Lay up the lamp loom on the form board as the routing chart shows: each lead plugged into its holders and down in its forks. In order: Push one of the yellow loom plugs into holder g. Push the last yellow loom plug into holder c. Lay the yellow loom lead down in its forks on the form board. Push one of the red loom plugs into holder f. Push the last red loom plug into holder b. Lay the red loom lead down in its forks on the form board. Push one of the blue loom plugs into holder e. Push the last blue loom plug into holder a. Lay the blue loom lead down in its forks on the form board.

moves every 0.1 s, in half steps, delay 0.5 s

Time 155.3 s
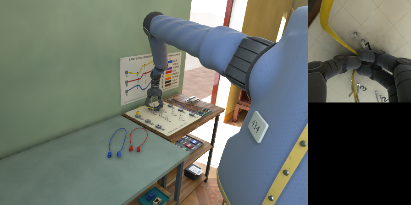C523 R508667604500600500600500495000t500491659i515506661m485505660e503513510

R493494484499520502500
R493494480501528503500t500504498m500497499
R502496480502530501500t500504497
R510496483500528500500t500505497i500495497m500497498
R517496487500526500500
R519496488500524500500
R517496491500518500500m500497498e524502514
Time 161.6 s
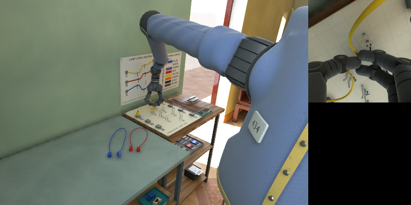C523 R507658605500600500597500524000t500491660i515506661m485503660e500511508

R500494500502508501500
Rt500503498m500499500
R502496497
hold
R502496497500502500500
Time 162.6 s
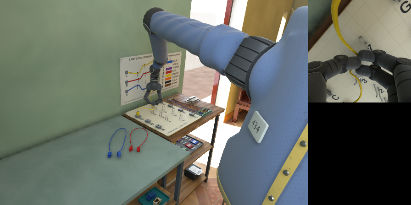C523 R506658607500600500600500498000t500491659i515506661m485503660e503508510

R496514491500520500500
R498518487502516501500
R502518488502512501500
R508518491500504500500
R511518493500498500500
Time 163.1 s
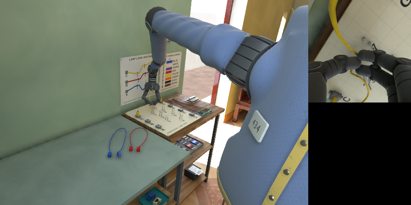C523 R502658607500600499598500482000t500491659i515506661m485503660e506507511

R510514494500496500500
R506508494
R502502497
R502498497
hold
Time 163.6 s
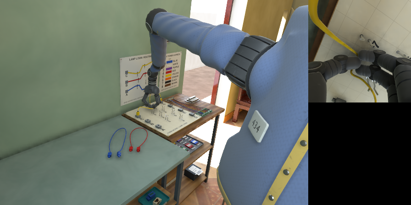C523 R503664605500600500596500472000t500491659i515506661m485503660e506510511

hold
Ri500497498m500500499
Rt500498499i500502499m500505500
Rt500490500i500510499m500512500
Rt500485500i500516499m500518500
Rt500487501i500514500m500516501
Rt500493500
Rt500497499
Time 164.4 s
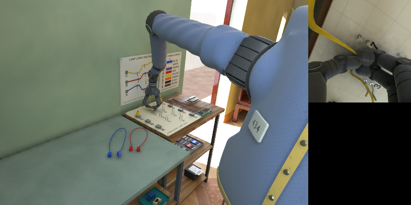C523 R503666605500600499596500473000t500491659i515507661m485503659e506511512

hold
hold
hold
hold
hold
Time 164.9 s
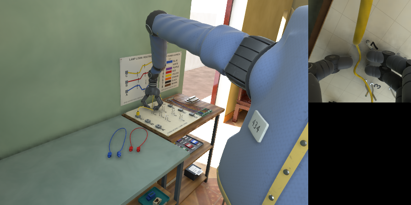C523 R503666605500600499596500473024t500476659i515522660m485523660e506511512

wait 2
R500490496500498500500
R500482496502496501500
R496474495502492501500
R497468494504490500500
R497470494510484499500
R499474497516478500500
R499478497522474499500
R503480499522474499500e453502469
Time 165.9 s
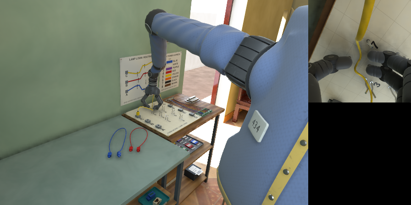C523 R503663605500600500597500476025t500475658i515523660m485523660e505509510

R501482498518478497500e466506478
R503486499513484498500
R503490499
R504494498503498499500
hold
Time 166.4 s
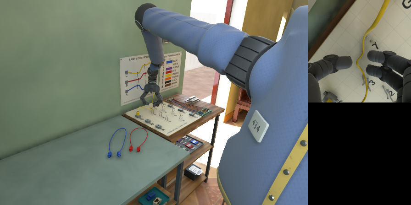C523 R502658605499599513600502494025t500475658i515523660m485523660e494505503

hold
R503494490497510501500t500502500
R505490480495522501500t500504499i500498499m500498499
R507486467490536501500t500502500i500498500m500498500
R506484457487548502500t500501500i500499500m500498500
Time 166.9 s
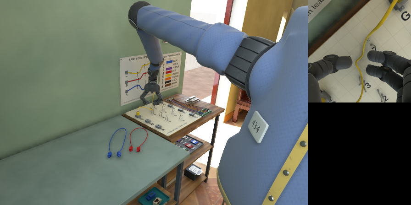C523 R502656605499598521600500504025t500475658i515523660m485523660e488503498

R506488453489554503500t500502499i500498499m500498499
R506492453490556506500t500504499i500497499m500497499e534474517
R505496455490556506500t500499501i500500501m500499500e543474522
R505498455490556506500i500501501m500501501e544478523
R505498455488556505500m500501501e541484521
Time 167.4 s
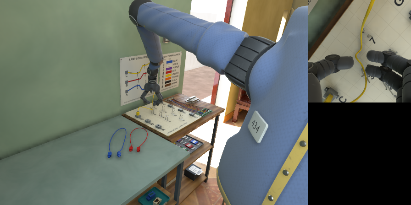C523 R503654600502599516599501484021t500478658i515521660m485522660e489500498

R504496456488552505500e539488520
R504498465492540502500e533494519
R502498476495528501500e525502517
R501496487497516501500
hold
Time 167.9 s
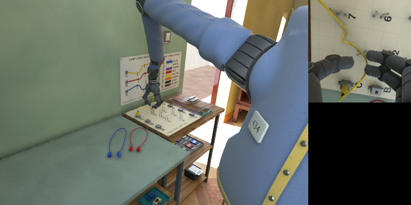C523 R504654588502600506577502436020t500478659i515521660m485520660e496489500

hold
hold
hold
R502502497496498507500
R503508495491496511500
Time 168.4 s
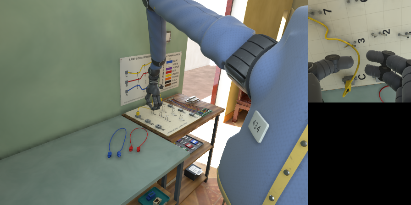C523 R504654581500600500555500417021t500477659i515521660m485521660e502483502

R503514495487494518500
R499514497484492523500
R502514497485492522500
R502510497490494517500
hold
R500498496498500503500
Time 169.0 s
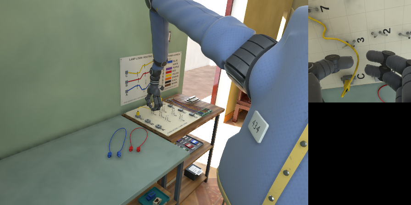C523 R504655581495600496557499418021t500477659i515521660m485521660e506485504

hold
hold
hold
hold
hold
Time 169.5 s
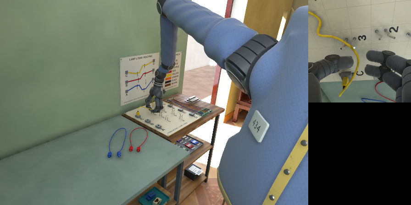C523 R503659580482597486561500421021t500477659i515521660m485521660e518490512

R501496498
hold
R503496499
hold
hold
Rt500506500i500495500m500495500
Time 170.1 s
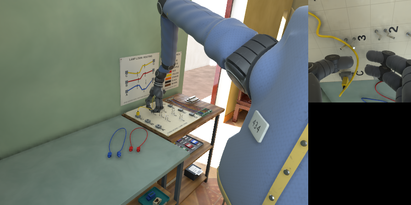C523 R503659580482597486561500420021t500477659i515521660m485521660e519490513

hold
Rt500505500i500495500m500495500
Rt500504500i500495500m500495500
Ri500495500m500495500
Rt500503500i500495500m500495500
Rt500504500i500495500m500495500
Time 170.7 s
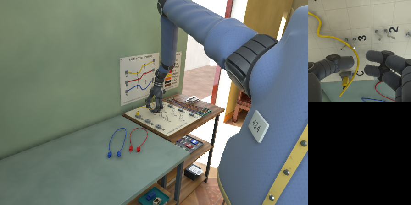C523 R503659580482597486561500420013t500482659i515518660m485517660e519490513

Rt500504500i500495500m500495500
Rt500505500i500495500m500495500
Rt500505500i500495500m500494500
Rt500505499i500494499m500494499
Rt500503498i500498499m500497498
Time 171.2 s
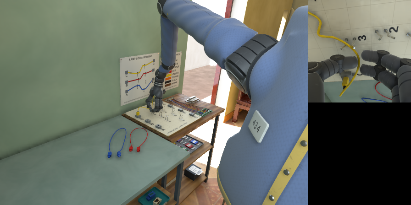C523 R503659580482597486561500420003t500486659i515511660m485511660e519490513

Rt500505496i500496497m500495496
Rt500507495i500495497m500494496
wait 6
R498500499500506500500
R493504500501512498500
R490510501502518497500
R488516500504522498500
R493520500504518498500
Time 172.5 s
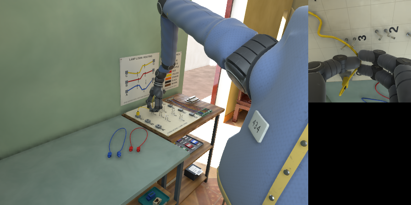C523 R503659580482597486561500420000t500490660i515506660m485507661e519490513

R496518500503510495500
R497514501
R498510499502502497500
hold
R502498497502502501500
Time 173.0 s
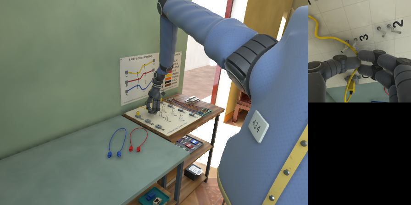C523 R501663581482598490548500412000t500490660i515506660m485507661e519492513

hold
hold
R500496496501498498500
R501496491502496497500
R500496484502496497500
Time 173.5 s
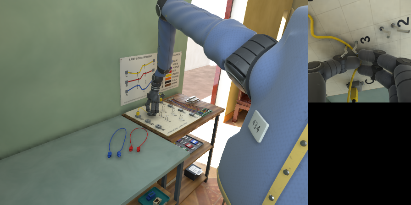C523 R500666581484598492545500411000t500490660i515506660m485507661e518493513

R499498478503494495500
R501498475504492493500
R500498477503494495500
R499496481502496497500
R502498488500496496500
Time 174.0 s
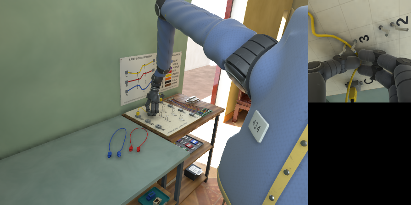C523 R500666580486599493547500412000t500490660i515506660m485507661e515492512

R501496494
hold
hold
hold
hold
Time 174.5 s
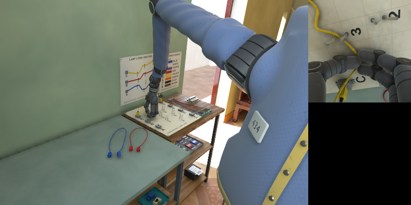C523 R500666575491599495551500414000t500490660i515506660m485506661e509490508

Rt500506496
Rt500501497i500500498m500500498
Rt500493499i500509500m500509499
Rt500488500i500515500m500515500
Rt500488500i500514500m500515500
Rm500509500
Rm500503500
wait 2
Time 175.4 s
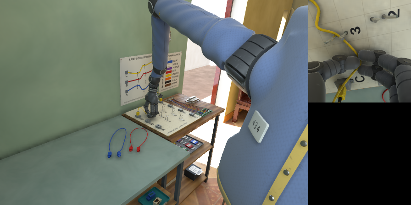C523 R500666575492599494552499414000t500488658i515508660m485508660e509490508

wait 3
R503488499503498499500e505504503
R503476499505496496500
R504462500506494494500
R506454501508492491500
R507456508510486490500
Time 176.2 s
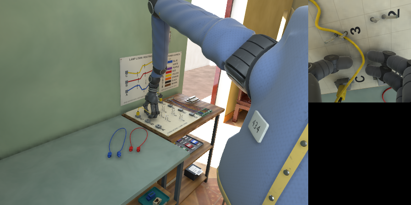C523 R500666575492599494552499414023t500476658i515522660m485522660e509490508

R506462517513476489500
R508472534516462488500
R506478545519452488500
R508482551521448484500
R508484551521448484500e445544475
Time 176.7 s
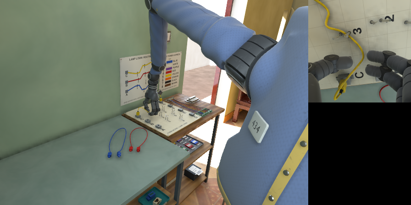C523 R501658576497600499557501418023t500476658i515522660m485522660e502484501

R507486541517456487500e461540484
R506488529511470488500e474534490
R504492514507484492500
hold
R503496499502500501500
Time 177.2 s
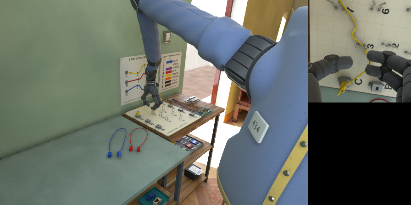C523 R502652588506599516585503447023t500476658i515522660m485522660e486489492

hold
R503496499
R504494505505498499500
R508492514511494497500
R514488524518490497500
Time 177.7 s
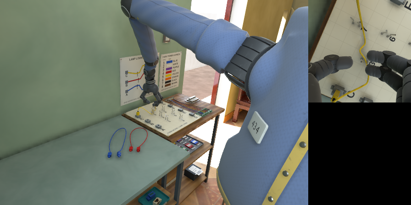C523 R503651593510597524593500464023t500476658i515522660m485522660e482492489

R520486534524486495500
R523486541527484493500
R521486540527484493500
R516488532522488494500
R511492520516492496500
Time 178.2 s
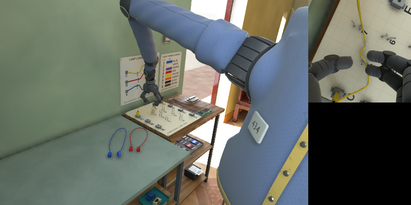C523 R504650595510595528594500466023t500476658i515522660m485522660e480492488

R507494508
hold
hold
R503496499
hold
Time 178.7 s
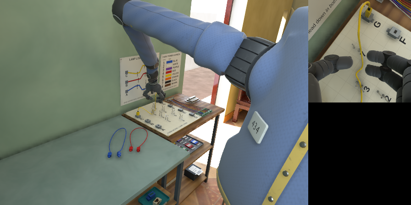C523 R508647607510586550598501480023t500476658i515522660m485522660e472500483

R503500502504498500500
R505506507510494499500e503524511
R505510515516488500500e498536508
R506514517521486500500e493548505
R510516519523484497500
R508518518523484497500
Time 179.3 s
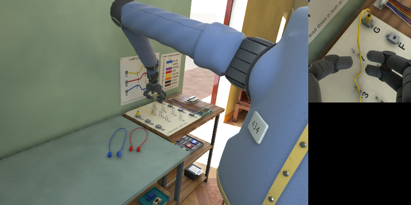C523 R509647608510585552598500481023t500476658i515522660m485522660e471501483

R507514516519488499500
R506508510514492499500
hold
hold
R501496498
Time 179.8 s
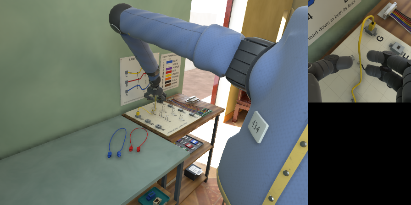C523 R510651613504575566600500493023t500476658i515522660m485522660e469511483

hold
R501496498t500506500i500496500m500496500
R501492494t500507500m500495500
R501490491i500496500m500495500
R501490494t500503500i500496500m500495500
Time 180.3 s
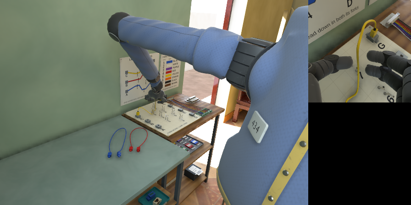C523 R510653615501569572600500498023t500476658i515522660m485522660e468515482

R502494497t500502500i500496500m500495500
Rt500502500i500496500m500495500
Rt500503500i500496500m500495500
Rt500504500i500496500m500495500
Rt500504500i500496500m500495500
Rt500504500i500496500m500495500
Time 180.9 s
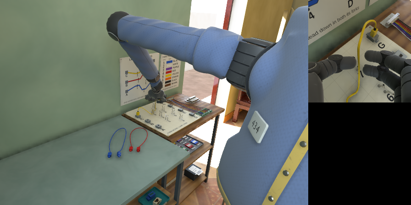C523 R510652614501569572600500498010t500483658i515517660m485516660e467514482

Rt500504500i500495500m500495500
Rt500504500i500495500m500495500
Rt500505500i500495500
Rt500500499i500494499
Rt500502498i500498498m500497498
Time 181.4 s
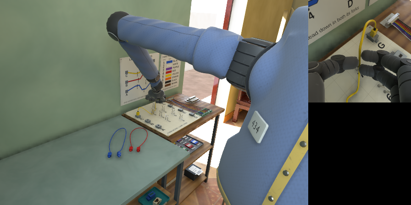C523 R510652614501569572600500498000t500488659i515511660m485508660e467514482

R502496501496498500500t500505496i500496497m500496497
R500496504491496499500t500507496i500496497m500495497
R501494510482494499500
R499494513475492499500e542492543
R500496516470492499500
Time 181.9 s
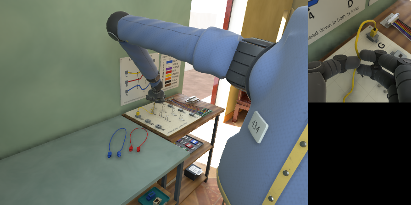C523 R510652614501569572600500498000t500489660i515507662m485505661e467514482

R498496515469490501500
R500498516470490499500
R503500515469492498500
R502504513469492498500
R506506510470492499500
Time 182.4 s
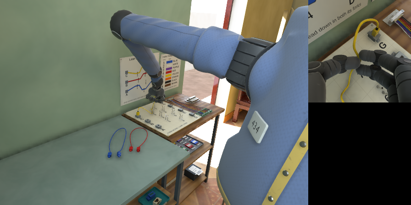C523 R510652617499579561600499503000t500490659i515508661m485504661e474511488

R507504508475494499500
R506500506482496499500
R502498504490498501500
hold
hold
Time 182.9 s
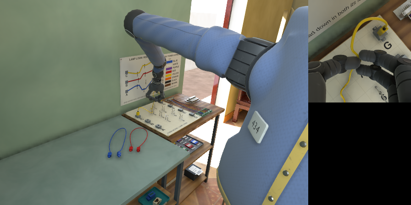C523 R509654621497593537599499510000t500490659i515508661m485504660e488513500

R500496496500500500500
R502496497
R501502498498500499500
R503508499496498500500
R503516499493498500500
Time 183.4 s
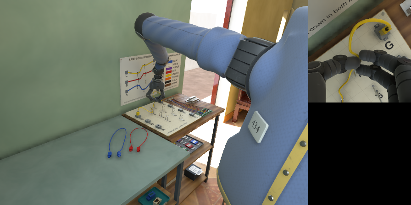C523 R510655622497596526599500512000t500490659i515508661m485504660e494514505

R505524499489498499500
R504528498488498498500
R503526499489496499500
R503520499491496499500
R501514498493498500500
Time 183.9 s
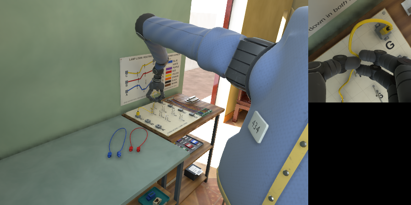C523 R510656622497597525599500513000t500490659i515508661m485504660e495515506

R502506497
hold
R502496497
hold
hold
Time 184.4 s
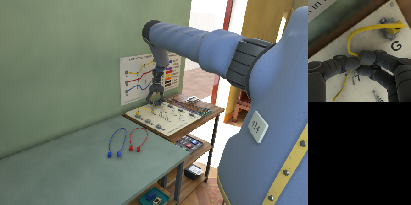C523 R510665622498599514599500515000t500490659i515508661m485504660e505523512

hold
hold
R501496494
hold
hold
hold
